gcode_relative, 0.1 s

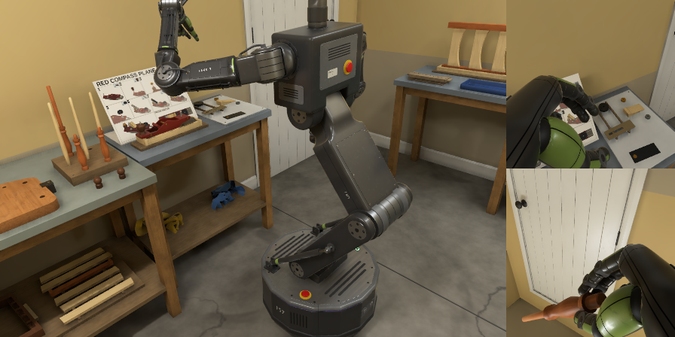R 364 -466 799, 5 -58 81, 95 -22 -22, 16, tips 14 26 124, 23 57 125, 5 57 125, -10 43 56, -22 41 51. L 552 123 1195, 2 -57 -82, -97 18 -15, 40, tips 15 -19 124, 24 -74 125, 6 -74 125, -10 -40 66, -21 -39 59. Base. Camera -789 1046 1443, 66 -58 -48, -69 -72 -7

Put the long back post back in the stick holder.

T1 G91 G1 X3.3 Y29.2 Z11.1 A-4.9 B-1.4 C5.0 S1.3
T2 G91 G1 X-16.2 Y-8.3 Z9.8 A3.1 B-0.7 C-3.0 S39.9
